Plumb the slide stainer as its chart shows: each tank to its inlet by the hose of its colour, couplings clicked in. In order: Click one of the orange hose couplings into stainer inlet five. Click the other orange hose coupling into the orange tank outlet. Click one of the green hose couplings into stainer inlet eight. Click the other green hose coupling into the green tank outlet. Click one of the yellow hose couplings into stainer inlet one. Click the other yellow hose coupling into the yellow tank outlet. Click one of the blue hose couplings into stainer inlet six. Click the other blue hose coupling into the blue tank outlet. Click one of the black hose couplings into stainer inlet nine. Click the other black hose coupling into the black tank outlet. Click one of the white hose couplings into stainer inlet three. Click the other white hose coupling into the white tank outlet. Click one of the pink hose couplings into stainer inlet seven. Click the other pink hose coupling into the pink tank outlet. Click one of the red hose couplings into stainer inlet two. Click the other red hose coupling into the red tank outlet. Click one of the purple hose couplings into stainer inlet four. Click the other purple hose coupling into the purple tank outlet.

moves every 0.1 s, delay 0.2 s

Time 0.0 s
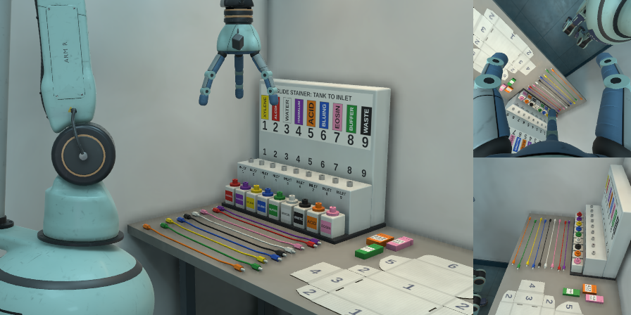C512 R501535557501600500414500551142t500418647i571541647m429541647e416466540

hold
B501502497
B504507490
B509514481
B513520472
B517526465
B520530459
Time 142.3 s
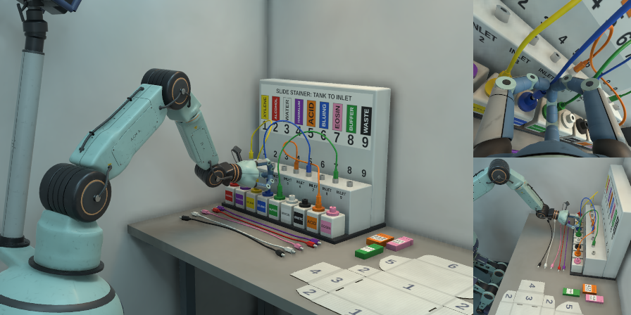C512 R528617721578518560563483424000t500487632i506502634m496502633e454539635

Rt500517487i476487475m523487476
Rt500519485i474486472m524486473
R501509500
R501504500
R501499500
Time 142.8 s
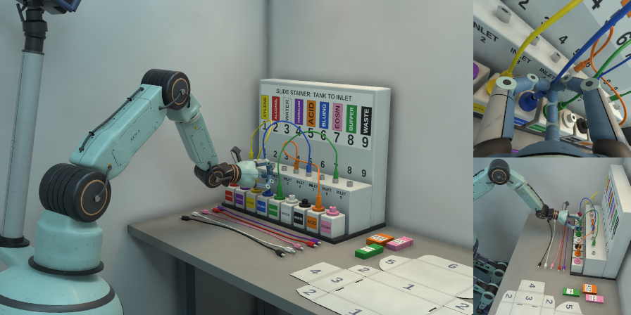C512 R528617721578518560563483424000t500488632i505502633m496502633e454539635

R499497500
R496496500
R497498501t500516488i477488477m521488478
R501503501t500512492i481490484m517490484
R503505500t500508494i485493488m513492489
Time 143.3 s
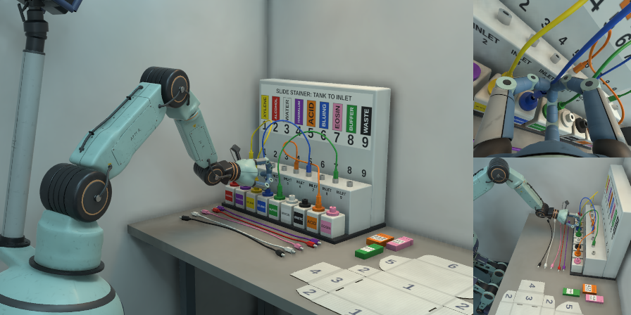C512 R527615721577519560563483424000t500488632i505502633m496502633e453537634

R502504500
R500506500t500509494
R499509500t500512492i483491485m516492486
R500509500t500513491i480490482m518490483
Rt500515489i478489479m520489480
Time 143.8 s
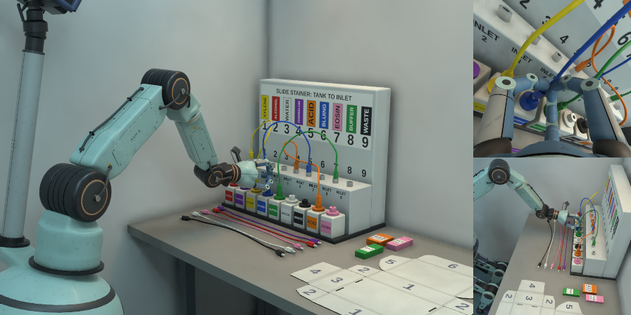C512 R528617721578518560563483424000t500487632i506502633m496502633e454539635

Rt500517487i476488476m522488477
Rt500518486i475487473m524487474
Rt500519485i474486472m524486473
R500506501498500502500
R499507501497500503500
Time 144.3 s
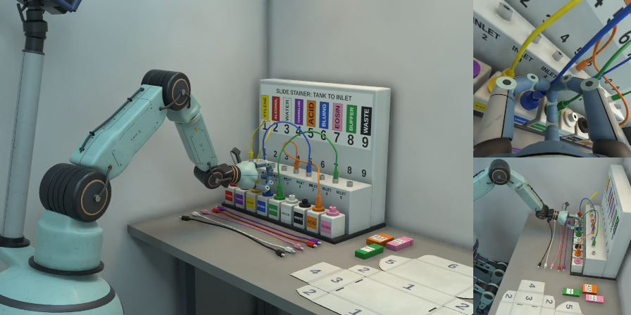C512 R528618721578519560563483424000t500488632i505502633m496502633e454539635

R499510500497500504500
R499514500497500504500
R500519500496500503500
R500524500496500503500
R500524500
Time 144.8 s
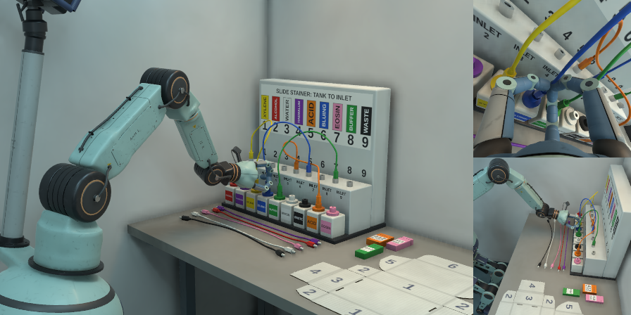C512 R527619721577524559564484425000t500488632i505502633m496503633e453538635

Rt500517487i475487474m524486475
R499521499t500515489i477488478m521487479
Rt500513491i480490482m519489483
R499520499t500511493i483491486m516490486
R499512499i482491485
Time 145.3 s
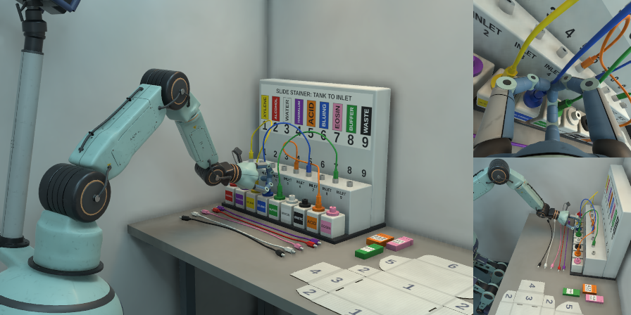C512 R528620721577525559564484424000t500488632i505502633m496503633e454539635

R499503499t500512492m516490485
R499498499i481490483m517490484
R499496499t500511493i483491486m515491487
R499496500t500510493i484492487m514492488
Rm515492487
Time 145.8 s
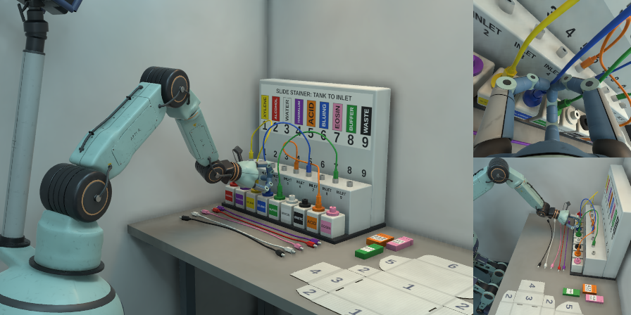C512 R528619721576528559564483425000t500487633i505502634m496502633e453537634

Rt500511492i483491485
Ri482491485m516491486
Rt500512492i482491484m517491485
R500502500t500513491i481490483m517490484
R499505499
R499505499t500509493i486493487m512493488
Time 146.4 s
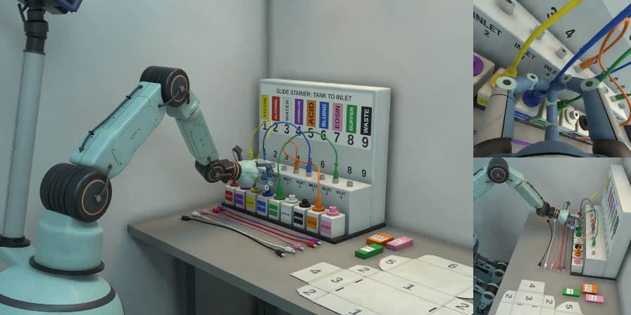C512 R528619721576527559564483425000t500487633i505502634m496502633e453537634

R500503500t500502497i498500495m500500495
R500501500t500497499i508505498m491505499
R499499500t500495500i510506499m490506500
R499498499i511505500
R499497499t500497501i508504501
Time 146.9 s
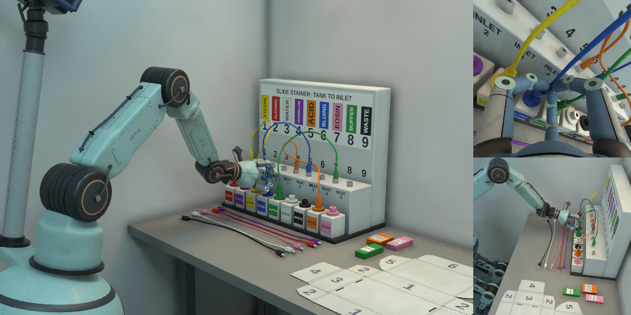C512 R527619721576527559564483425013t500484632i512507632m488506632e453537634

R496497497t500499500i502501500
R492496493t500501500i499500500
R486494487t500501500i498499500
R482493482501501500500t500495500i503502500m495503500
R483495474499501501500t500493500i505503500m494504500
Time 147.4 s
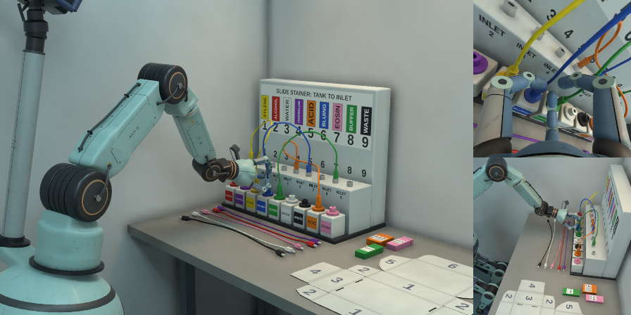C512 R524617718576527559564483425018t500483633i515509632m485508633e451533632

R487500465496501502500
R497507455492502504500
R505514448490503506500
R509517444489503508500
R510518443488502509500
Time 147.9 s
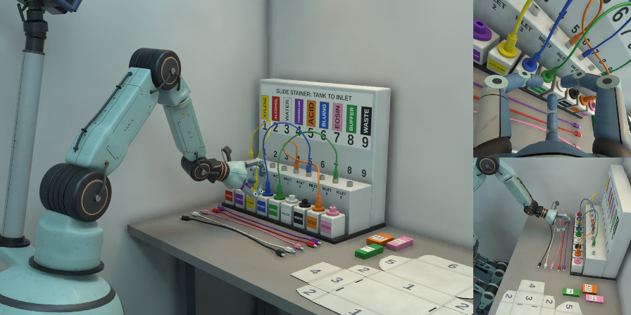C512 R520620694576539553563479425031t500476632i520512632m479512633e449523622

R509517446488501511500
R508516448487501512500
R508515452487500513500
R508514455487499514500
R508512459488498514500
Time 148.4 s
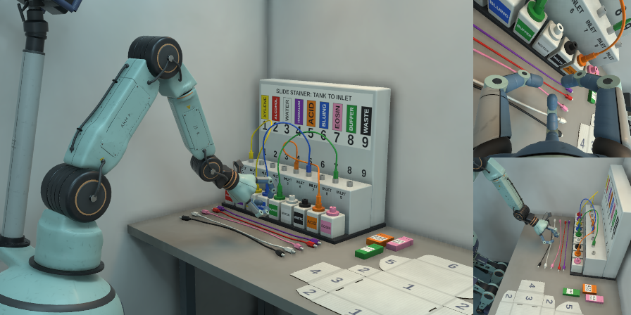C512 R524629665565565541567476430032t500476632i520512632m479512633e451516610

R507511463488498513500
R507510466488497513500
R506510470489497513500
R507511469487496514500
R507513469486494516500
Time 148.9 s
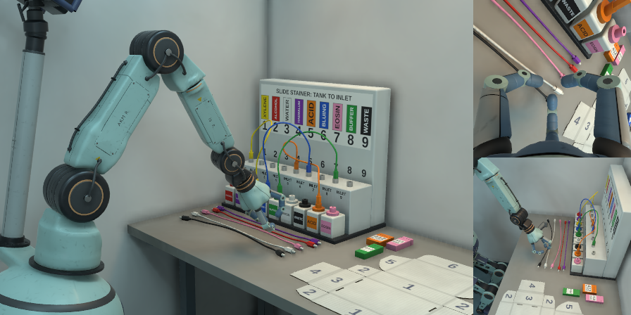C512 R526636646544586527576480439032t500476632i520512632m479512633e453514602

R506516474486494516500
R504518484487494514500
R502516493490494511500
R501511498494496507500
R500506499497498504500
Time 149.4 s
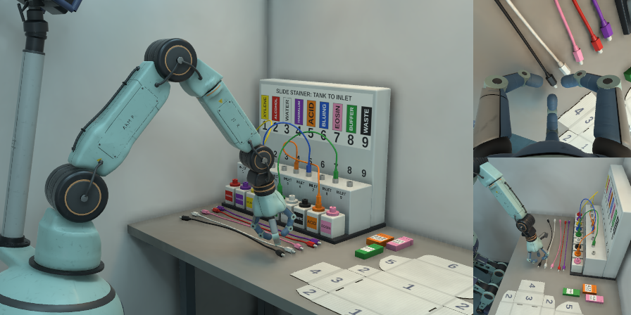C512 R528644636519598510587488452032t500476632i520512632m479512633e462520603

hold
hold
hold
R499502502501502499500
R498504503502504498500
R496508504503506497500
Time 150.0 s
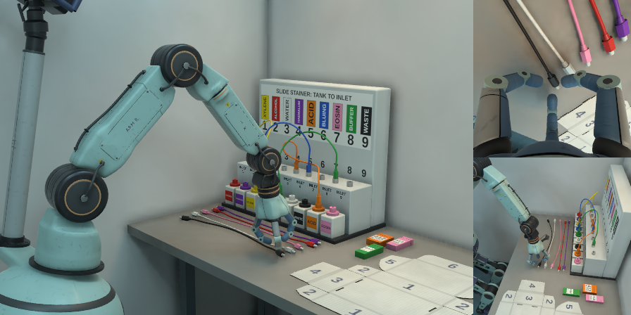C512 R528646636517598509587489452032t500476632i520512632m479512633e464521604

R495510505504507497500
R496512506503505497500
R497513505502503498500t500506500i495497500m505497500
R499512504i491494500m510494500
R501510503t500506500
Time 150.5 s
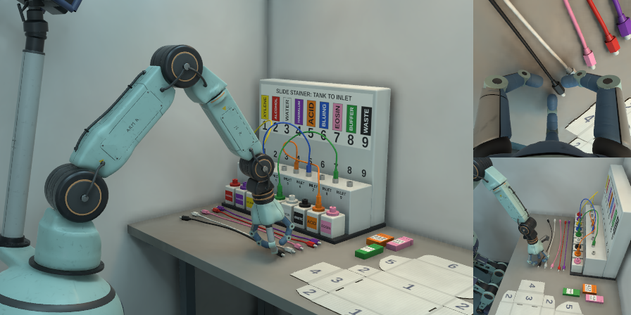C512 R526650639523597512582488444032t500476633i520512632m479512633e465523606

R501506501t500504500i496498500m505497500
Ri496498500m503498501
Rt500502501i500501500m503498501
Rt500502501
Rt500503501m503498501
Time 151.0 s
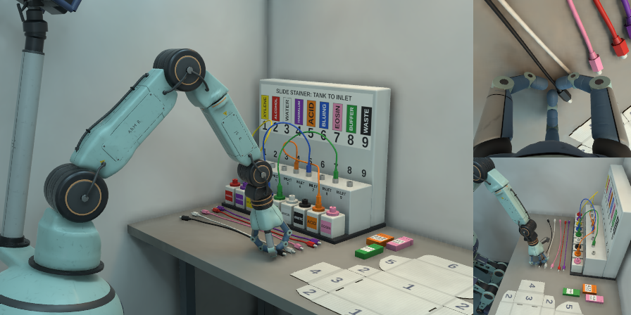C512 R526653640523596513581488443012t500485631i513507633m489506632e466524606

Rt500503501m503498501
Rt500503501m503498501
Rt500503501m503498501
Rt500503501m503498501
Rt500503501m503498501
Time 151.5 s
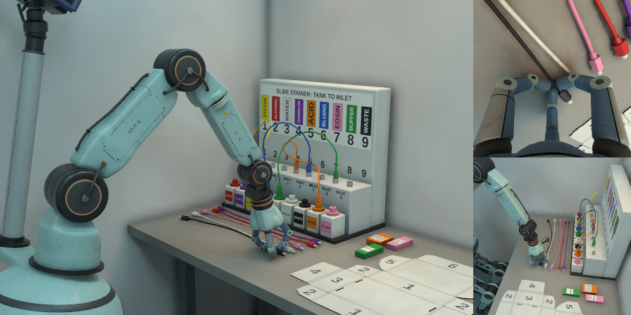C512 R526653640523596513581488443005t500490631i514508632m495503632e466524606

Rt500504501m504498501
Rm504497500
Rt500504501
Rt500505500
Rm501498499
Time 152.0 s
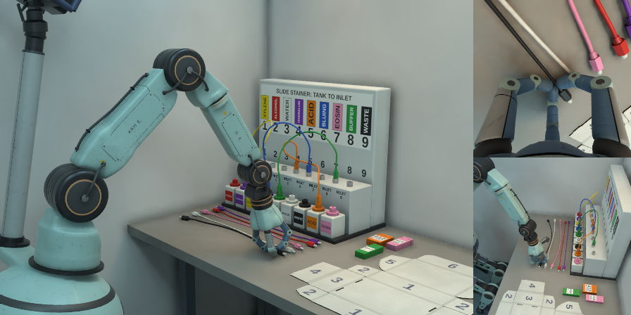C512 R526653640523596513581488443003t500492633i515508633m497503633e465524606

Rt500506499i499499499
Rt500506499
hold
Rt500503497i495497497m504495496
Rt500504497i494496496m506493495
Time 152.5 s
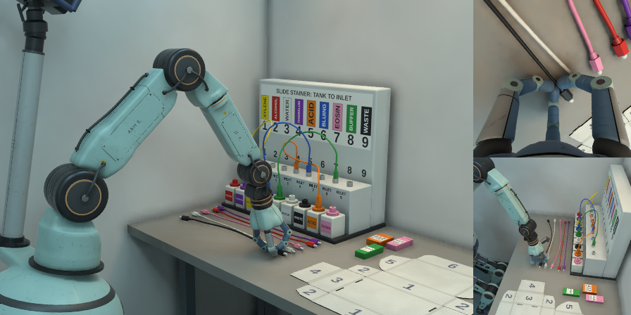C512 R526653640523596513581488443003t500495633i515509633m496506634e465524606

hold
hold
R498500498
R494497495
R490497492
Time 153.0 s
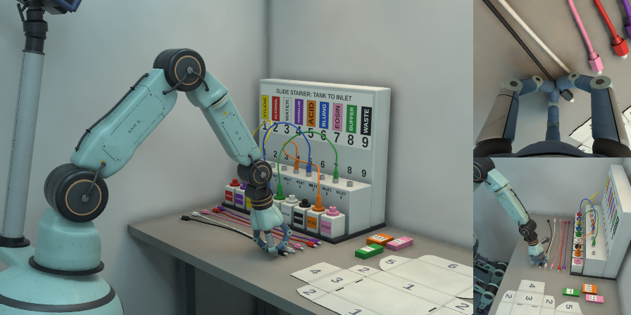C512 R526653639523596513581488443002t500495633i514508633m496505634e465524606

R488499491
R492501494
R497503498t500504497m505494495
Rt500499498i498499498m500497497
Rt500489500i503502500m490503499
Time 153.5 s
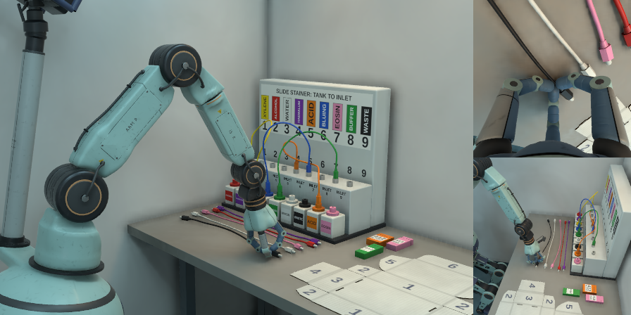C512 R522653636523596513581488443002t500494633i514507633m496505633e463522605

Rt500483501i507504500m484507499
Rt500484502i508505501m485507500
Rt500487501m488506500
Rt500490500i502502500m492504501
Rm494503501
